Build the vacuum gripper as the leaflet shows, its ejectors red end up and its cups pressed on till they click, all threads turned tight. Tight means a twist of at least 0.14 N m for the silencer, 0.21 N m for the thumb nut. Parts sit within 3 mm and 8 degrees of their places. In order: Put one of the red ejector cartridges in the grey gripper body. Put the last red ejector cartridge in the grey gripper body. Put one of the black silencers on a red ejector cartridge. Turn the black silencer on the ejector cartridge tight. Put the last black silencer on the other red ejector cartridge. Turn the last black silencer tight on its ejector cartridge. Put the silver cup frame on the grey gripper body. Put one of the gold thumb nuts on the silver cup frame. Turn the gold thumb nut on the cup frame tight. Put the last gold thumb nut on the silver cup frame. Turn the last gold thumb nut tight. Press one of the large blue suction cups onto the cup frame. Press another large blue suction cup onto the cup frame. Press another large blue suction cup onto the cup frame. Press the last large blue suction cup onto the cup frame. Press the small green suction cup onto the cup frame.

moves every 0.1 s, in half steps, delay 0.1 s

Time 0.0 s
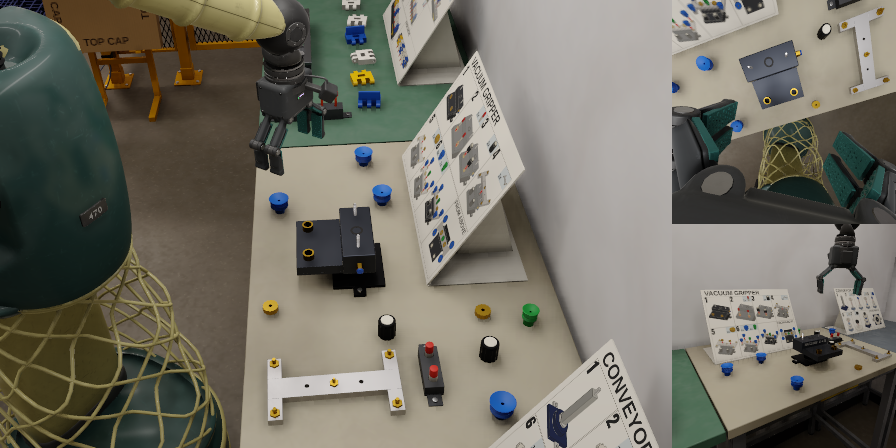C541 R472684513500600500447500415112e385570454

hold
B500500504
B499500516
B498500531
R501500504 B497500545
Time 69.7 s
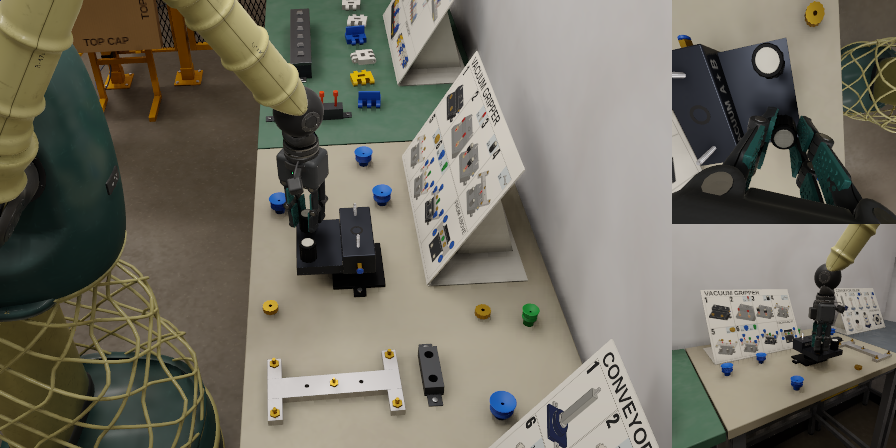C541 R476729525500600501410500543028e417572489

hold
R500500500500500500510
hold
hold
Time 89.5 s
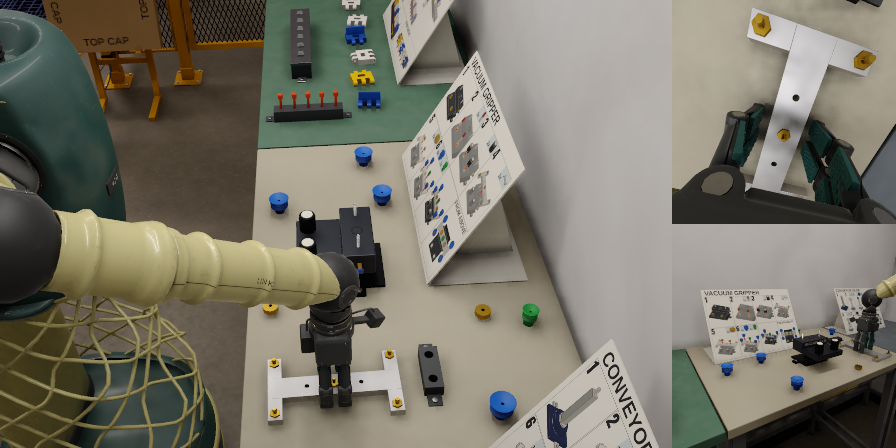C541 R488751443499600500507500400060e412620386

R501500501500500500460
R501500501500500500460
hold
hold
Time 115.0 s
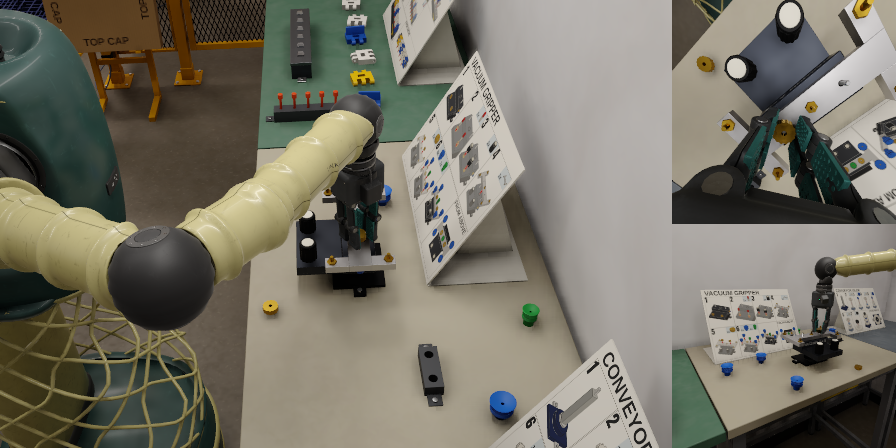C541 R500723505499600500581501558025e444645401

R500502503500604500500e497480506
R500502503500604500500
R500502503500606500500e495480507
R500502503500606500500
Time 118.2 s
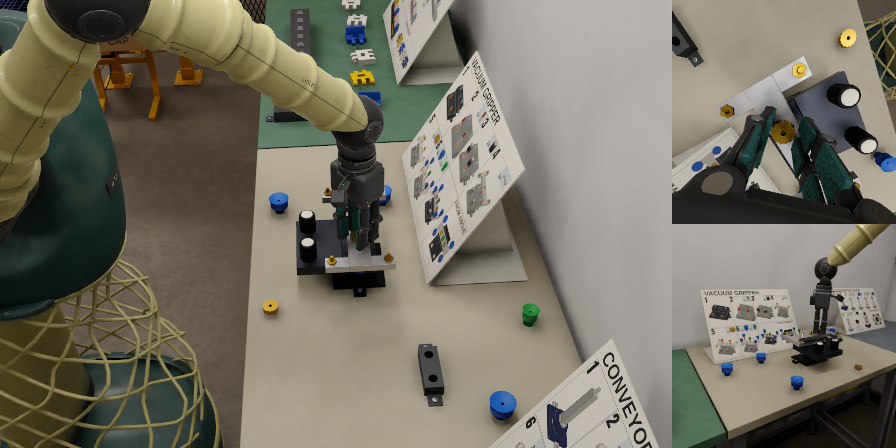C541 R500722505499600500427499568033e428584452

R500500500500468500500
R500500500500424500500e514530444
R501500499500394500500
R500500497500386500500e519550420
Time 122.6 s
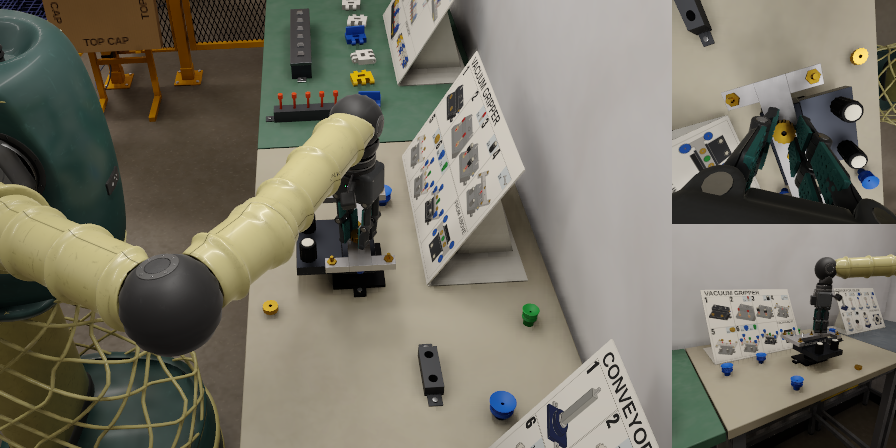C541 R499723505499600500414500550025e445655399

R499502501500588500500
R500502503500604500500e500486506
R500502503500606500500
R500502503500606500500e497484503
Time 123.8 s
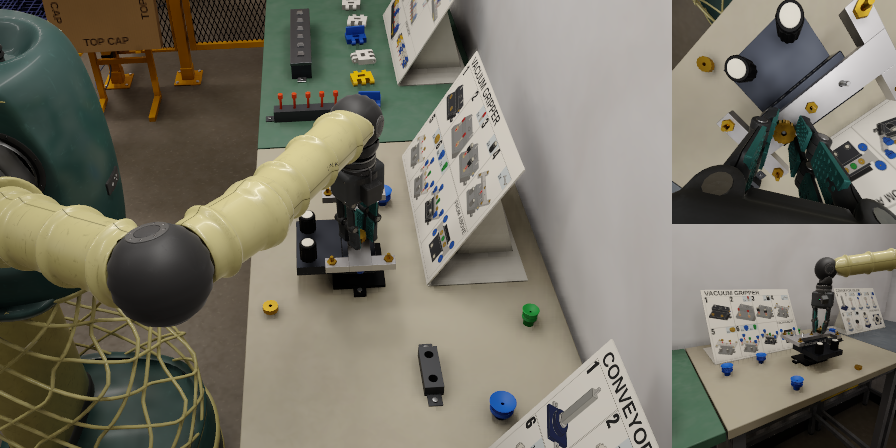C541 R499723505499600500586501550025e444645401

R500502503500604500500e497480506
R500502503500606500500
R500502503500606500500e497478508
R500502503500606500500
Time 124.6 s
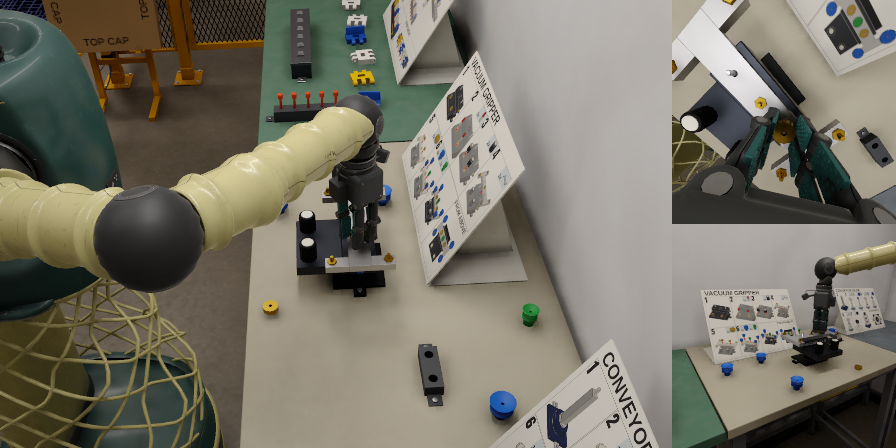C541 R499723505499600500550500413025e442634405

R500502503500606500500e495472513
R500502503500606500500e494470514
R500502503500606500500
R500502503500604500500e492466518
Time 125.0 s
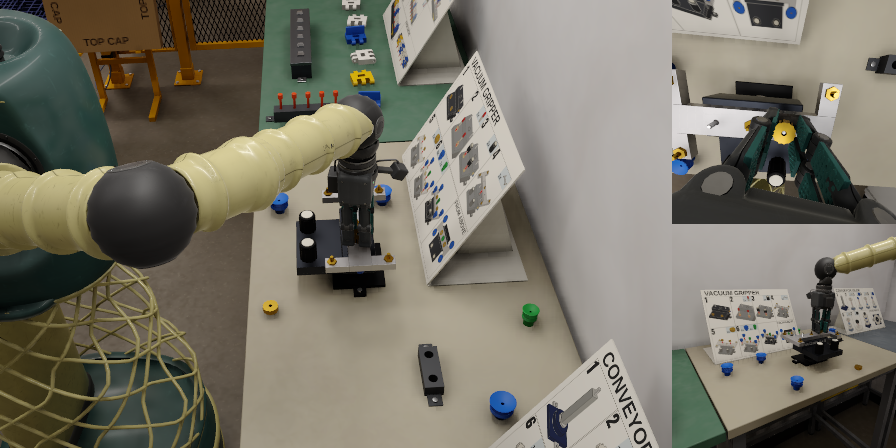C541 R500723505499600500474499404025e441628408

R500502503500606500500e492468518
R500502503500608500500e492466521
R500502503500608500500e492462524
R500502503500608500500e490458528
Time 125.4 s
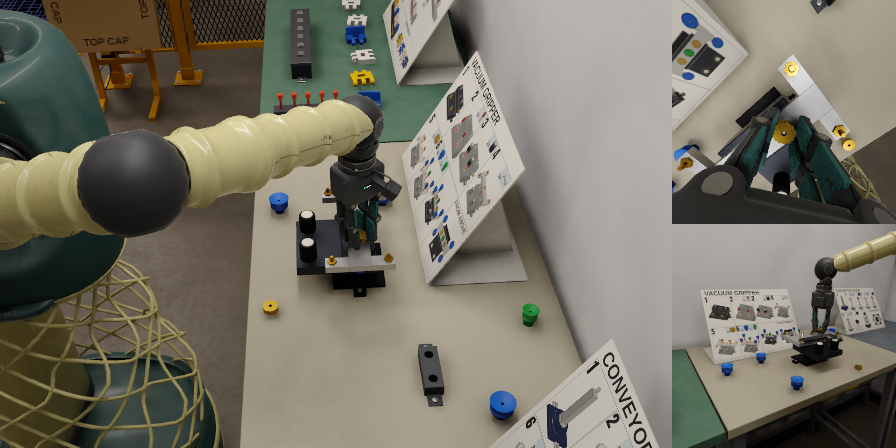C541 R500723505499600500413499451025e439620412

R500502503500610500500e490456531
R500502503500596500500
R500500503500566500500e493472522
R498502504500544500500e488454541
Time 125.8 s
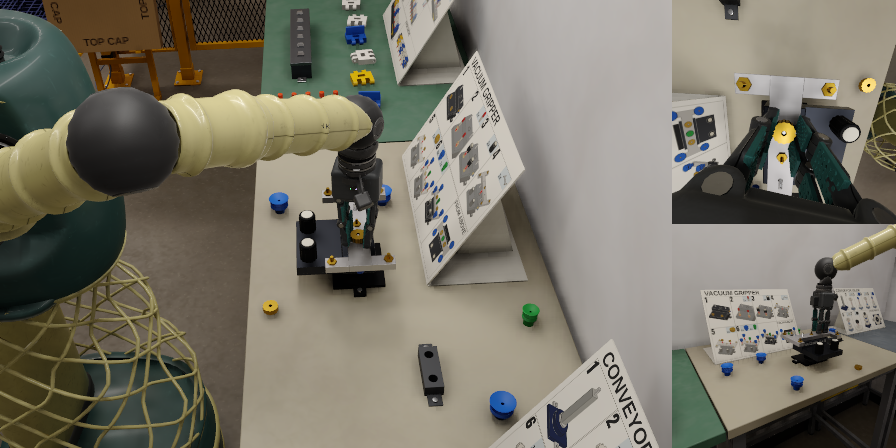C541 R500723505499600500403499526025e437611418

R498502504500534500500e476410590
R498502504499532501500e466390623
R498502504497534500500e466404629
R498500504497534500500e469422623
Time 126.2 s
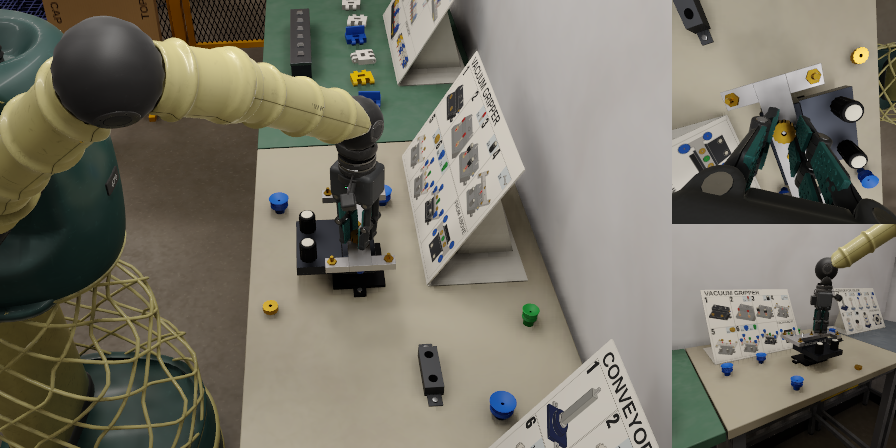C541 R500723505499600501415499553025e433595434

R500500503499526499500e479446595
hold
hold
hold
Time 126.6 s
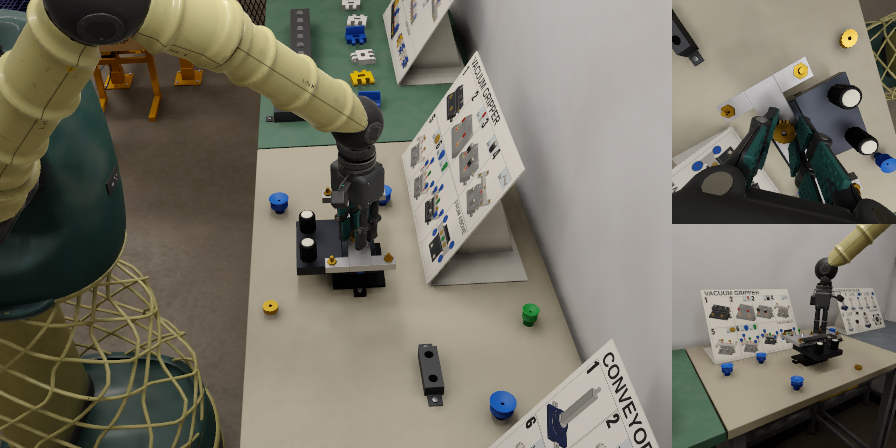C541 R500723505499600500427499568025e428584451

R500500500500500500500
hold
hold
hold
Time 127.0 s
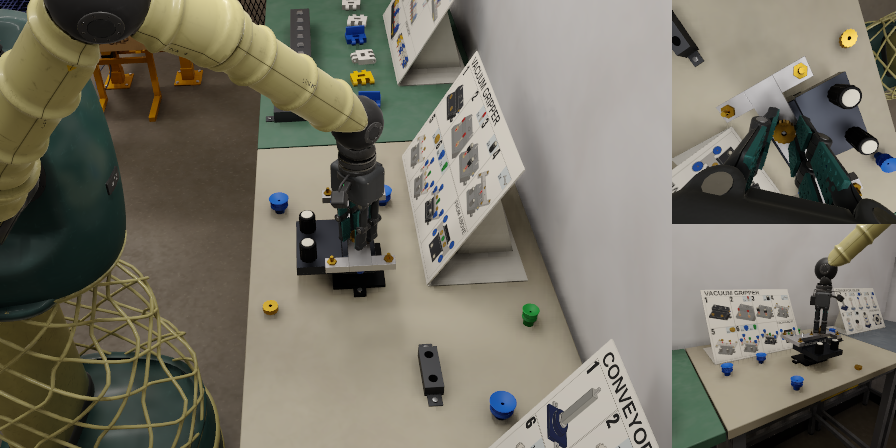C541 R500723505499600500427499568025e428584451

R500500500500500500510
R500500500500500500508
hold
hold
R500500500500480500500
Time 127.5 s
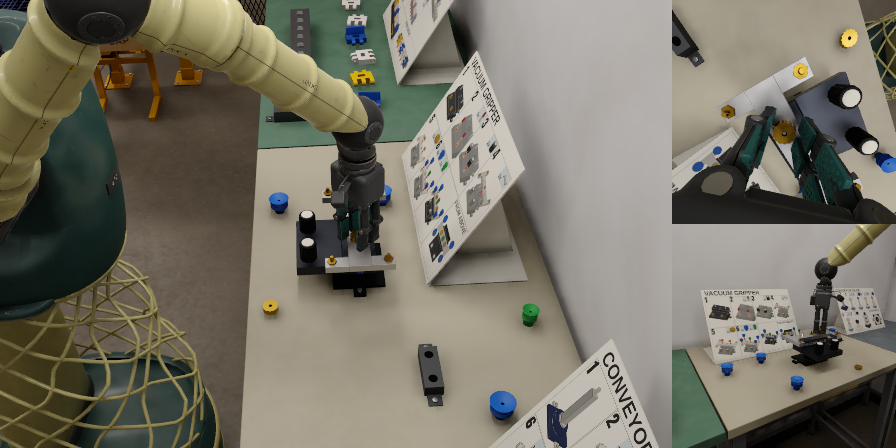C541 R500723504499600500427499568033e428584451

R499500501499436499500e510524455
R499500501500400500500
R499500499500388500500e519550420
R500500500500386500500
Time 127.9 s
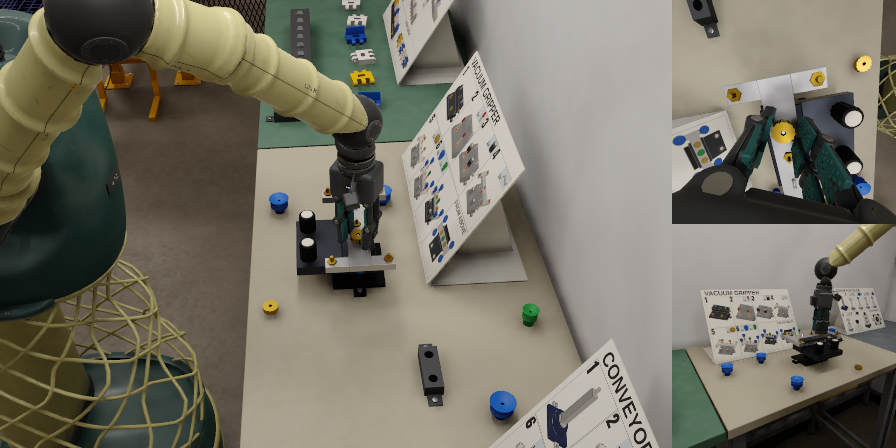C541 R499723505499600500405499532033e430589443

R501500501500384500500e519556429
R501500501500384500500e520558433
R500502500500384500500e518558440
R499500501500386500500
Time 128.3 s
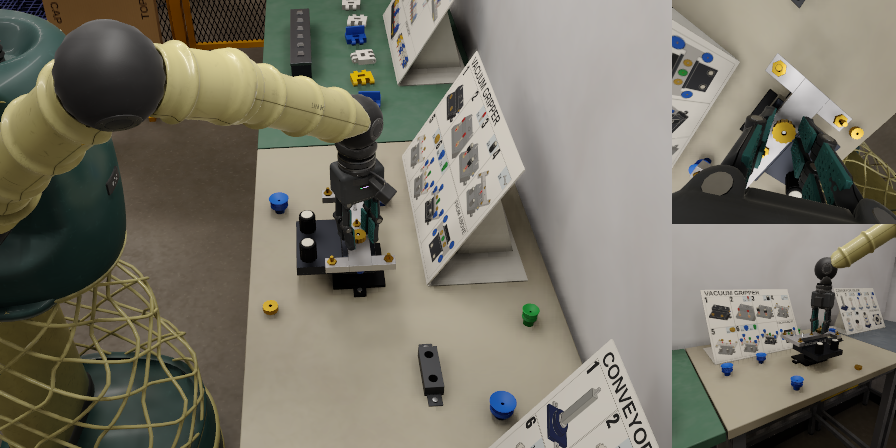C541 R500723505500600500414499449033e434601428

R499500501500388500500e515552454
R500500503500388500500
R500502500500388500500e514550462
R500500500500390500500
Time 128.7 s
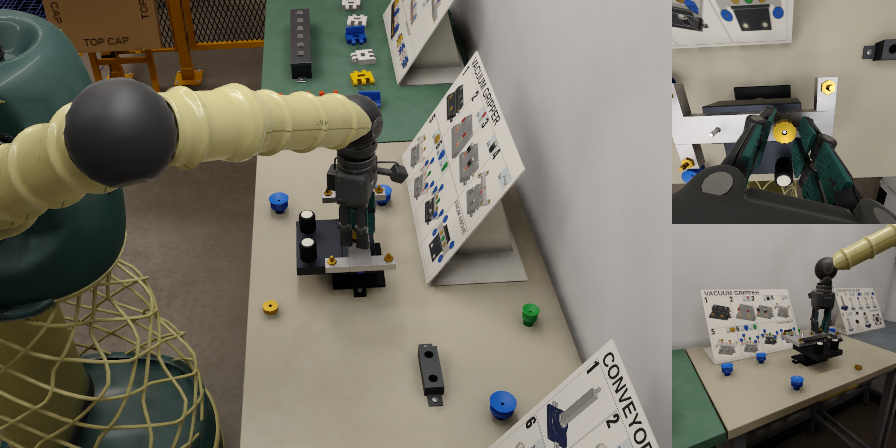C541 R499723505500600500481500402033e437611418

R500500500500392500500e510544469
R500500503500394500500e511544474
R500502500500396500500
R500500500500396500500e508536479
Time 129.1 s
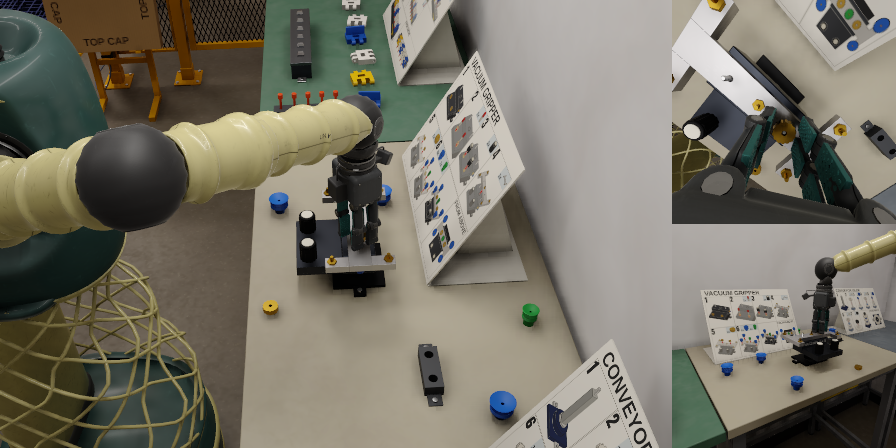C541 R499723505499600500558500419033e439621411

R499498501500394500500
R499500501500394500500e508536482
R499502501500394500500
R500502500500394500500e506534486
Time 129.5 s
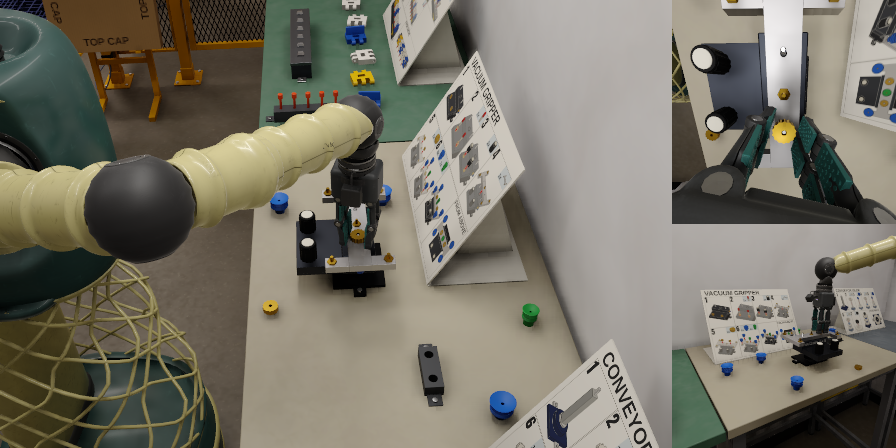C541 R499723505499600500599501484033e441628407

R500500500500396500500
R501500501500396500500e508534488
R500500503499394499500
R499500501500394500500e506526492
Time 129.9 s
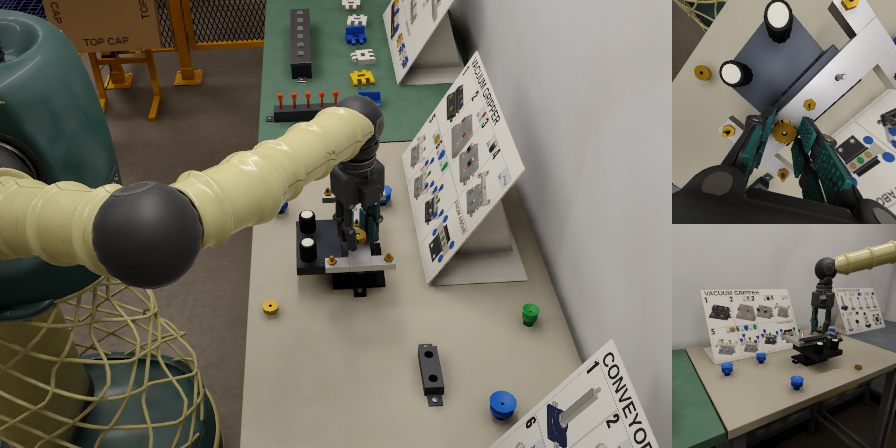C541 R500723505499600500581501558033e442635404

R499500501500394500500e505526490
R500500500500396500500e505528490
R500500500500396500500
R500500500500394500500e503524492
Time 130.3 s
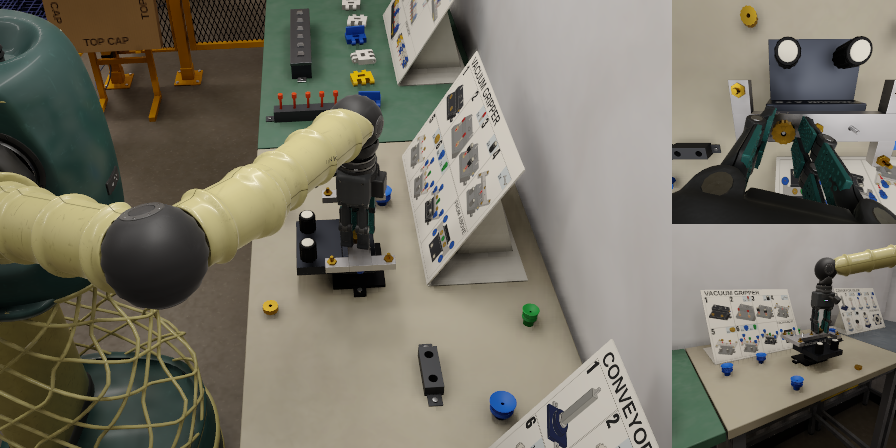C541 R499723505499600499516501599033e443640402

R500498503500394500500
R499500501500412500500e505524493
R501500501500442500500
R500500500500464500500
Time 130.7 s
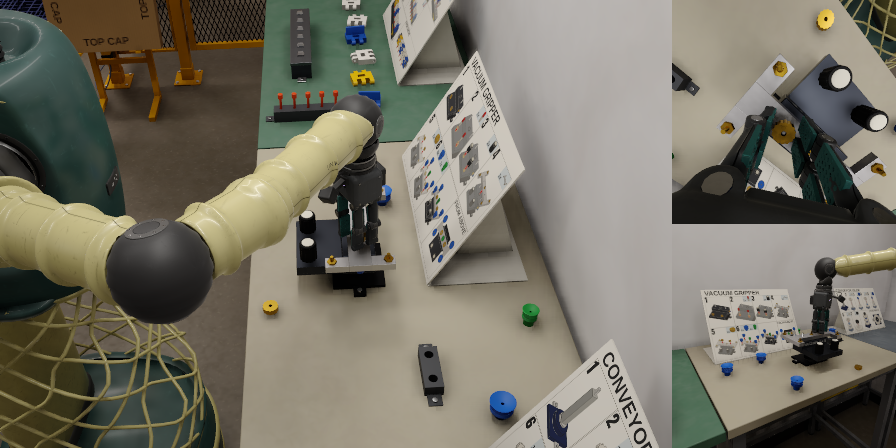C541 R499723505499600499445500584033e444645401

R499500501500472500500
R499500501500472500500
R500500500500472500500
R500500500500472500500e501510499
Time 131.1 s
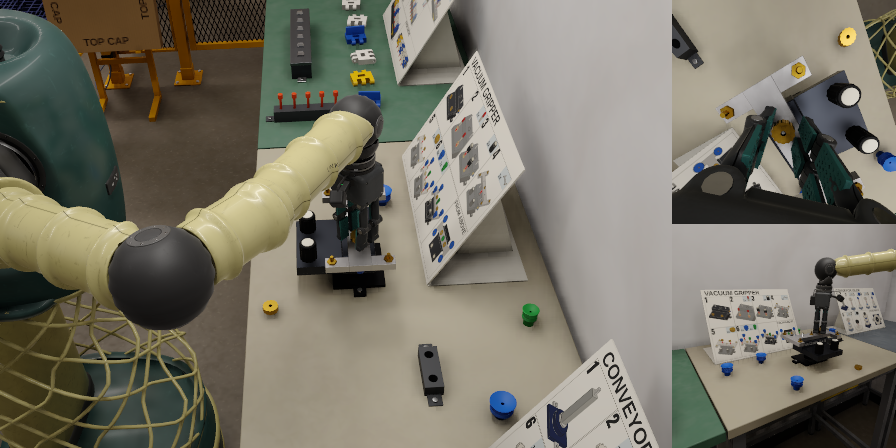C541 R499723505499600500426500567033e444646401

R500500503500472500500e507538493
R500500503500478500467e510562488
R501500499500488500500
hold
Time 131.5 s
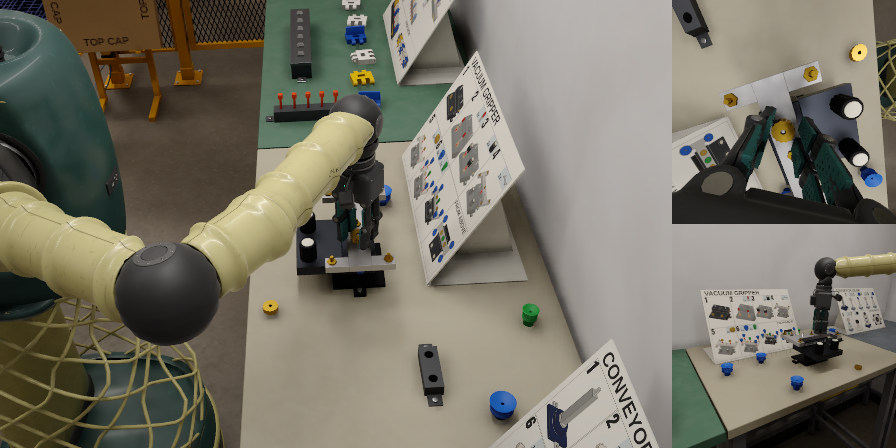C541 R499723505499600500414500552030e445653399

hold
Re501506499
hold
hold
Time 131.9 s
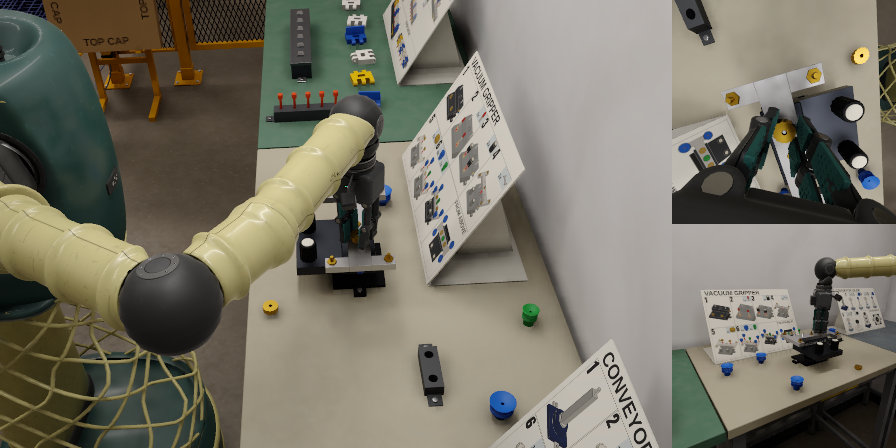C541 R500723505499600500413500550025e446655399

hold
R499500501500544500500
R499500501500586500500e498486504
R497500500500602500500
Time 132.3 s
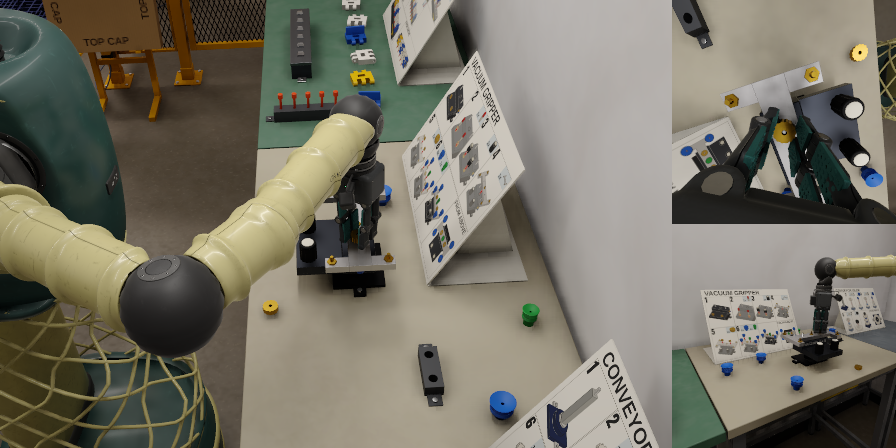C541 R500723505500600500420500560025e446655399

R497500500500604500500e497486503
R497500500500606500500
R499500501500606500500e498484504
R499500501500604500500
